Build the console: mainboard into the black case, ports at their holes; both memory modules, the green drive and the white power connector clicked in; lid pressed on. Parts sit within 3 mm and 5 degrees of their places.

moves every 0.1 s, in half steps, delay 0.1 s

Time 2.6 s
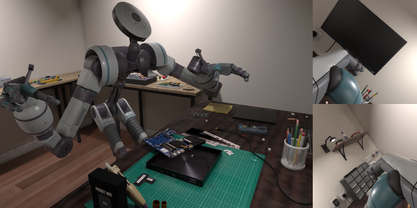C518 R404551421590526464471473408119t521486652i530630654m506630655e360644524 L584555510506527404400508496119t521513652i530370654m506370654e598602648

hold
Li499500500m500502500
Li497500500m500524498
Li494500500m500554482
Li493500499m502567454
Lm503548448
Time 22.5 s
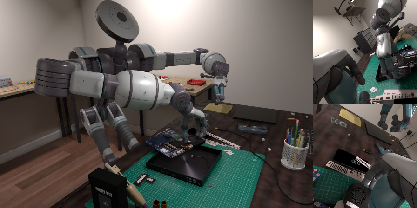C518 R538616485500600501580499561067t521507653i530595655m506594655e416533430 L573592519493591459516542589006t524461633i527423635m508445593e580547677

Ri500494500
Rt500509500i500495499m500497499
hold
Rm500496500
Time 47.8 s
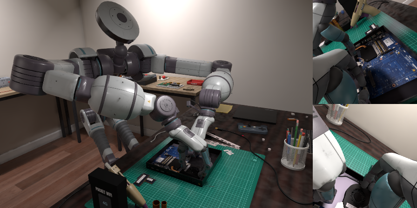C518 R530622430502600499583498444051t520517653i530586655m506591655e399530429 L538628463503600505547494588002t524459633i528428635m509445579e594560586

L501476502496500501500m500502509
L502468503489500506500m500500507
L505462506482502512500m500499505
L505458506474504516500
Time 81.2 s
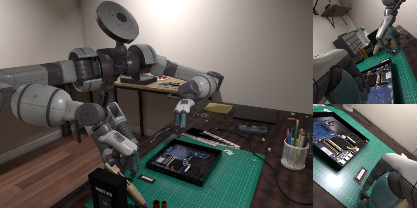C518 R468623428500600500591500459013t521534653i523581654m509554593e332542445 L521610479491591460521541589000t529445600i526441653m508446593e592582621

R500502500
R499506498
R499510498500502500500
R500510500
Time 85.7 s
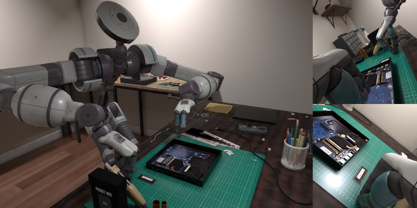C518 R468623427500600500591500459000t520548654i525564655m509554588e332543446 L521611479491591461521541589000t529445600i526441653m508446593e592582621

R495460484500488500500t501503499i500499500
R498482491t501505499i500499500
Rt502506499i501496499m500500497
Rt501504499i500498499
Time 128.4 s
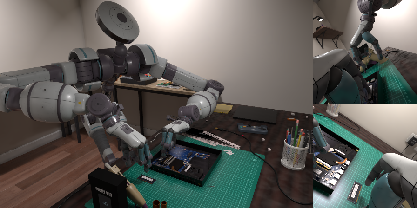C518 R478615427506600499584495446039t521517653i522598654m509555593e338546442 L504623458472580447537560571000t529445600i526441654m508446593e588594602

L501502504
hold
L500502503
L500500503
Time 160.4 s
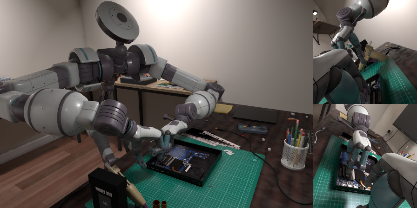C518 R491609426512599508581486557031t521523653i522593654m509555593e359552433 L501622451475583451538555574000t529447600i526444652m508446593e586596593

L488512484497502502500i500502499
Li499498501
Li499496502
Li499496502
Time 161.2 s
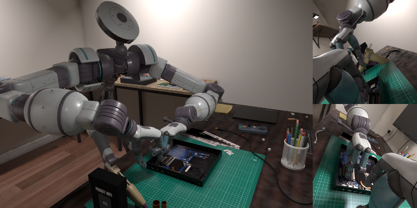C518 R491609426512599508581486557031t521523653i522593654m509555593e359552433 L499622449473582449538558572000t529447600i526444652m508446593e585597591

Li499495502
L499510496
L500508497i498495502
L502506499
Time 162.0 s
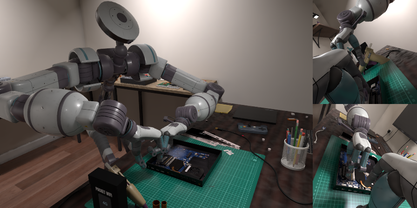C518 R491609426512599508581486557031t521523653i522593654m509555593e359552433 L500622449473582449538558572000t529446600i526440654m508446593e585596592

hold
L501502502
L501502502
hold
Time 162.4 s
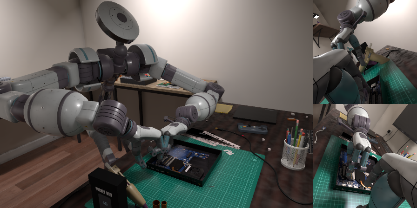C518 R491609426512599508581486557031t521523653i522593654m509555593e359552433 L500622449473582449538558572000t529446600i526439654m508446593e585596592

L503502500
L503502500
Li499498501
hold
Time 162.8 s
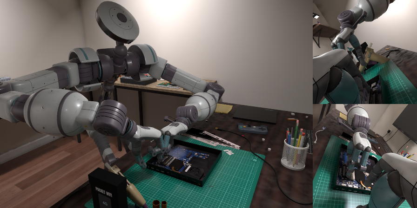C518 R491609426512599508581486557031t521523653i522593654m509555593e359552433 L501622450473582449538558572000t529446600i526439654m508446593e586596593

Li499499500
hold
L500502500i499498501
L501502502i500502500
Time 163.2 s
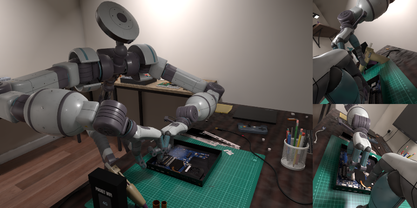C518 R491609426512599508581486557031t521523653i522593654m509555593e359552433 L501622450473582449538558572000t529445600i525437654m508446593e586596593

L501502504
Li500503499
L500502503
L502502503
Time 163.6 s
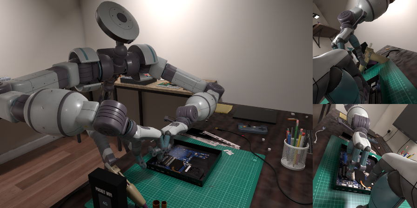C518 R491609426512599508581486557031t521523653i522593654m509555593e359552433 L501622450473582449538558572000t529445600i525438654m508446593e586596593

L501502504i500503499
L501502504
Li500504499
hold
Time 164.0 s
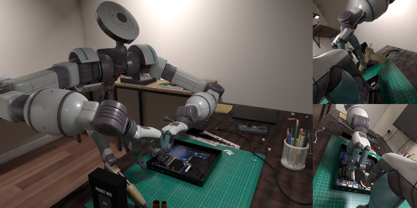C518 R491609426512599508581486557031t521523653i522593654m509555593e359552433 L501622451473582449538558572000t529445600i525438654m508446593e586596594

Li501505498
Li500504499
hold
hold
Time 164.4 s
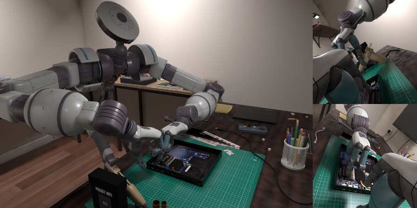C518 R491609426512599508581486557031t521523653i522593654m509555593e359552433 L501623451473582449538558572000t529446600i526441654m508446593e586596594

hold
Li500503499
L500506500
L500512500i500502499
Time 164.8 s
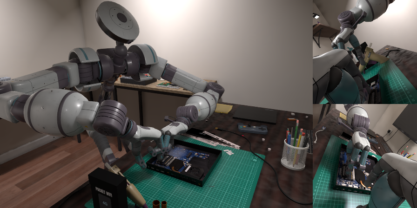C518 R491609426512599508581486557031t521523653i522593654m509555593e359552433 L501623451473582449538558572000t529446600i526442653m508446593e586596594

L500516500i500501499
L500518500
Li500501500
L500514497i499500500
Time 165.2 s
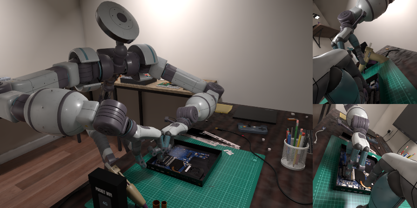C518 R491609426512599508581486557031t521523653i522593654m509555593e359552433 L501623451473581448538558572000t529446600i526440653m508446593e586596595

L500514497i500501500
Li500502499
hold
Li500503499
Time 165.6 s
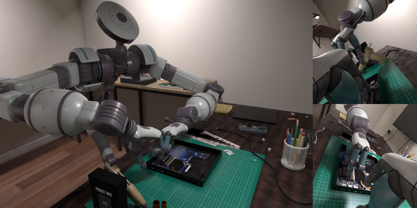C518 R491609426512599508581486557031t521523653i522593654m509555593e359552433 L501623451473581449538558572000t529445600i526439654m508446593e586596595

L502502499500500500500i500504499
L500496497502500499500
L498488497
L501476502504498499500
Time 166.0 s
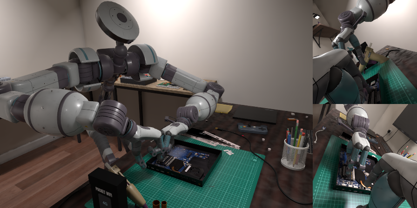C518 R491610426512599508581486557031t521523653i522593654m509555593e359552433 L501623451473582449538558572000t529446600i526441654m508446593e586596595

L510464513506494498500i500501500
L520456525512488496500i500499500
L526456538516482495500
L533456545519480492500i500501500
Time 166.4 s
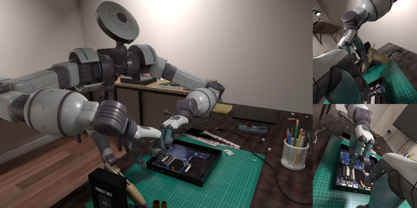C518 R491609426512599508581486557031t521523653i522593654m509555593e359552433 L504616454477585452535553577000t529446600i526441653m508446593e587594596

L536458548521478491500i500501500
L537456547522478493500i500501500e520454515
L536458548522476493500e520450512
L529468536518482493500i500499500
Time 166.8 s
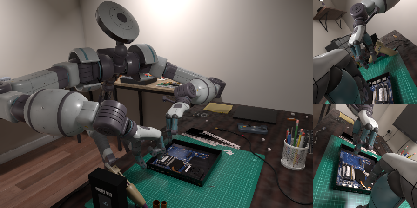C518 R491609426512599508581486557031t521523653i522593654m509555593e359552433 L512608464488592462524539589000t529445600i526440654m508446593e590589600

L512484518i500501500
Li500501500
L500502497502500499500
hold
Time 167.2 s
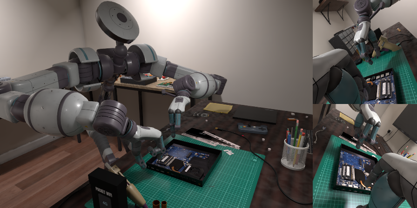C518 R491610426512599508581486557031t521523653i522593654m509555593e359552433 L514605468493594467520534592000t529446600i526440654m508446593e592583601

L500500500
Lt500499500i500499500
Lt500498508i498488503
Lt497511536i496466505
Lt494541552i496450503
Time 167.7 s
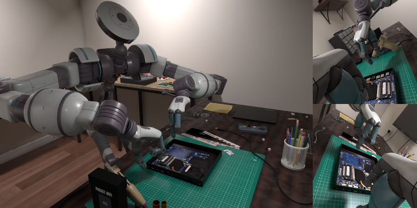C518 R491609426512599508581486557031t521523653i522593654m509555593e359552433 L515605468493594468520533592000t529446601i526439654m508446593e592583601

Lt493562542i497442497
Lt495554518i499457494
Lt498532500
Lt499514497
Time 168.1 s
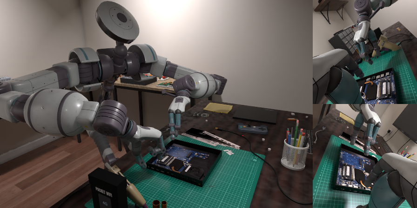C518 R491609426512599508581486557031t521523653i522593654m509555593e359552433 L515605468493594468520533592067t522500654i521380656m508446593e592583601

hold
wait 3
Rt501500501i500502500
Rt525509501i500519500m499500512
Rt555537489i504544493m497521546
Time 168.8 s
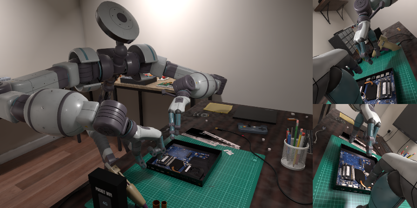C518 R491609426512599508581486557031t521523653i522593654m509555593e359552433 L515605468493594468520533592084t521514652i522373654m508446593e592583601

Rt564563469i510567476m496580560
Rt539579449i510560469m498621528
Rt495575446i511538474m500612485
Rt486545465i508515487
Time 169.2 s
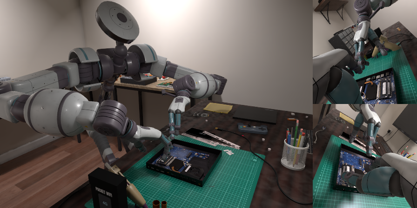C518 R491610426512599508581486557043t592581626i530660635m505628657e359552433 L515605468493594468520533592084t521514652i522373654m508446593e592583601

Rt486519485m501513490
Rt495500502i503494506m501480514
Rt493489515i502483515m501417526
Rt485480521i502469523m501375484
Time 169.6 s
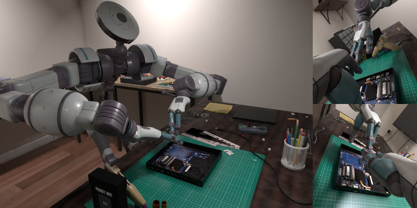C518 R491609426512599508581486557031t576626593i538674624m506680636e359552433 L515605468493594468520533592084t521514652i522373654m508446593e592583601

Rt474475519i502474518m501393441
Rt474483511m501448428
Rt485490505i500490505
Rt495496500i500493503
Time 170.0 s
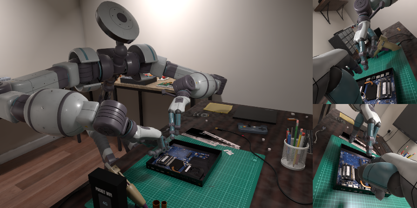C518 R491610426512599508581486557000t550601616i540643646m507550596e359552433 L515605468493594468520533592084t521514652i522373654m508446593e592583601

Rt499496501m500500496
Rt500497500m500500498
hold
Rt499500500
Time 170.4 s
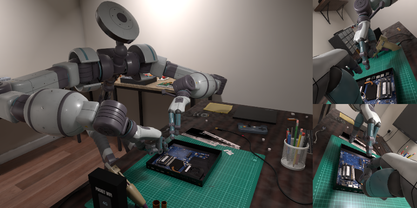C518 R491609426512599508581486557000t545596617i540636649m508550581e359552433 L515605468493594468520533592084t521514652i522373654m508446593e592583601

Rt499500500 L505500509t500492502i500502501
L528502542504502499500t501489502i500506501
L551504577506504498500t501486501i500509501
L564504600509504498500t500488500i500510500
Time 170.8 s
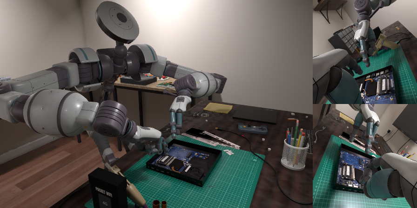C518 R491610426512599508581486557000t544596617i540636649m508550580e359552433 L518605473493595469521531593073t522505653i522378655m508446593e592582604

L565506604509506498500t500490500i500510500e509446631
L565506601509506498500t500490500i500510500e502442631
L566506599509504498500t500489500i500510500e494442627
L564508600510504497500t500489500i500511500e486446624
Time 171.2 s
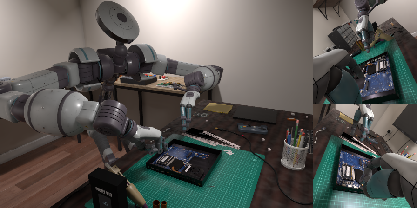C518 R491610426512599508581486557000t544596617i540636649m508550580e359552433 L531606493494596474525527593053t522492653i522391655m508446593e594572630

L565506601510506497500t500490500i500511500e478444620
L564506603510506500500t499500500i500501500
L563506601510504500500t500496500i500505500m500500498
L557506600510504497500t500501500i500502500m500500499
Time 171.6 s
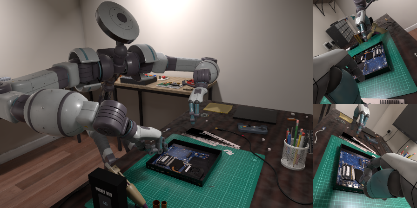C518 R491609426512599508581486557000t544596617i540636649m508550580e359552433 L544608514495598480528521594040t521483653i522400655m508446593e590562655

L553506601510506497500t500497500i500505500
L547506601509506498500t500497500i500503500
L544506600509504498500t500491499i500509499m500500497
L540506601509504498500t500498500i500501500m500500501
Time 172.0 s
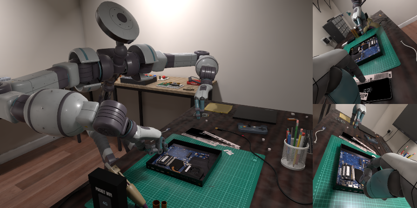C518 R491610426512599508581486557000t544596617i540636649m508550580e359552433 L554609534496599485531515594034t521480653i522405655m508446592e581551676

L535506602509504498500t500501500
L530506602509504498500
L525506602512504498500e437456568
L525506602512504498500
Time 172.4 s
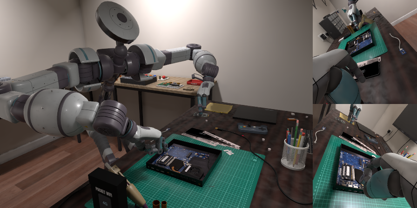C518 R491609426512599508581486557000t544596617i540636649m508550580e359552433 L561610555498599490534510594033t521479653i522405655m508446593e569540692

L525506602509504498500
L525506602509504498500
L524506601509504498500
L524506601509504498500e434472545
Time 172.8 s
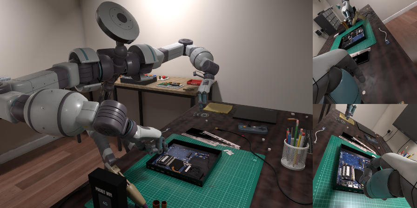C518 R491609426512599508581486557000t544596617i540636649m508550580e359552433 L566611575499600496537504593034t521480653i522405655m508446593e554531705

L524506594509504498500
L516504559
hold
hold
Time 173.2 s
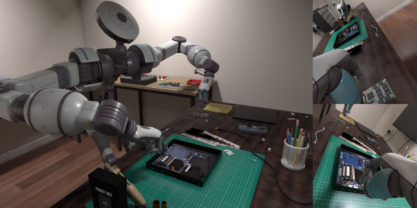C518 R491609426512599508581486557000t544596617i540636649m508550580e359552433 L569612591500600499539501592034t521480653i522405655m508446593e542526713

L500500497
hold
L499512498
L498530491
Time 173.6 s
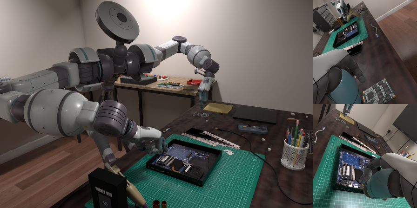C518 R491610426512599508581486557000t544596617i540636649m508550580e359552433 L569612591500600500539500592034t521480653i522405655m508446593e543526713

L500544487
L500544487502498499500
L498538491
L498530497
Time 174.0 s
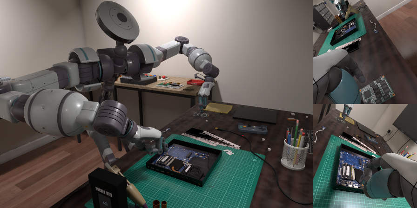C518 R491610426511599508581486557000t544596617i540636649m508550580e359552433 L569621588500600501538499593034t521480653i522405655m508446593e547527710

L500520500500500500500
hold
hold
hold
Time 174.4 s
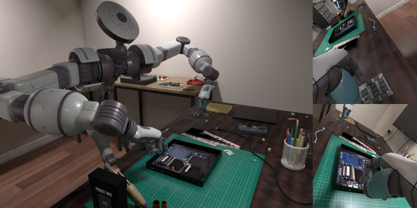C518 R491610426512599508581486557000t544596617i540636649m508550580e359552433 L569624588500600501538499593034t521480653i522405655m508446593e549527709

hold
L500502500
L500506500
L500510500
L500510500
L500510500498500501500
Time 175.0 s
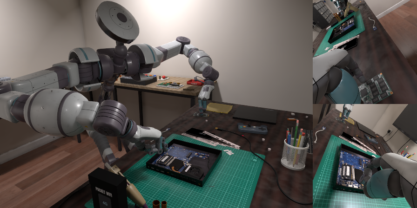C518 R491610426512599508581486557000t544596617i540636649m508550580e359552433 L569625588500600501538499593034t521480653i522405655m508446593e549528709

L498510501
L500500500500500500500i499499500
hold
hold
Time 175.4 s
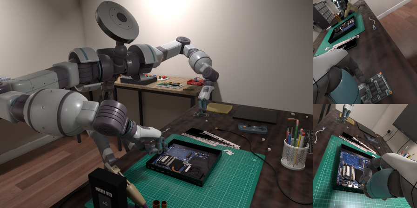C518 R491609426512599508581486557000t544596617i540636649m508550580e359552433 L569626588500600500538500593034t521480653i522405655m508446593e549528709

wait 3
Lt500498500i500502500
L498500501t500495500i501505500
Lt500492500i501509500
Lt500490500i501511500
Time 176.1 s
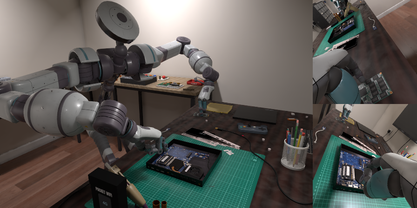C518 R491610426512599508581486557000t544596617i540636649m508550580e359552433 L569626588500600500538500593032t521478653i521406655m508446593e549528709

Lt500498500i500503500
Lt501490498i501510498m500500497
Lt502480495i503520495m500501496
Lt503471492i505529491
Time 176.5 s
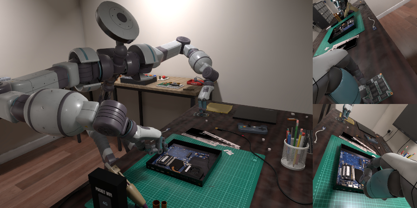C518 R491609426512599508581486557000t544596617i540636649m508550580e359552433 L569626588500600500538500593022t521472653i522413655m508446592e549528709

L500502500m500500496
L500504500m500500496
Lm500500496
Lm500500496
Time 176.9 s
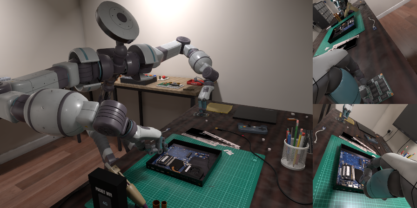C518 R491609426512599508581486557000t544596617i540636649m508550580e359552433 L569626588500600500538500593021t521472653i523414655m508446587e549528709

hold
Lm501500496
hold
L500502500m500499497
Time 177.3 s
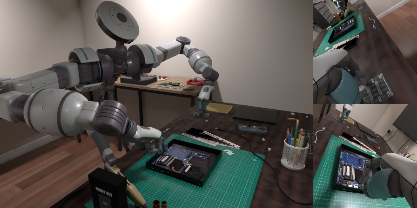C518 R491609426512599508581486557000t544596617i540636649m508550580e359552433 L569626588500600500538500593021t521472653i523414655m509446583e549528709

hold
hold
L500504500m500499499
hold
hold
L500502500
hold
hold
L500504500
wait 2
L500496500
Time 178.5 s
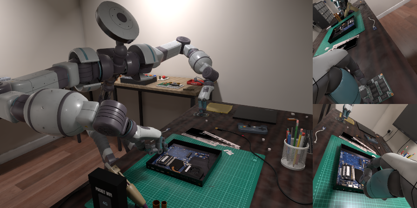C518 R491609426512599508581486557000t544596617i540636649m508550580e359552433 L569626588500600500538500593022t521472653i524414655m509444579e549528709

L500490500
L500478500
L500468500
L500458500
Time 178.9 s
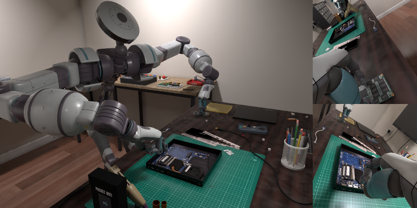C518 R491610426512599508581486557000t544596617i540636649m508550580e359552433 L569623588500600500538500593022t521472653i524414655m509444579e548527709

L500450500
L500440500
L500436500
L500458500
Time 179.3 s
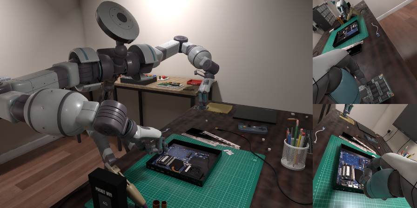C518 R491610426512599508581486557000t544596617i540636649m508550580e359552433 L569612588500600500538500593022t521472653i524414655m509444579e545525711

hold
L500500500
hold
hold
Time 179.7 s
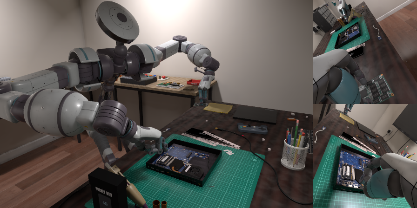C518 R491610426512599508581486557000t544596617i540636649m508550580e359552433 L569609588500600500538500593022t521472653i524414655m509444579e544525712

R509502505 L492498455500502500500
R517506509498500501500 L483498408e578540450
R526510510 L480500378498504501500
R527510509498498504500 L481500380498504501500
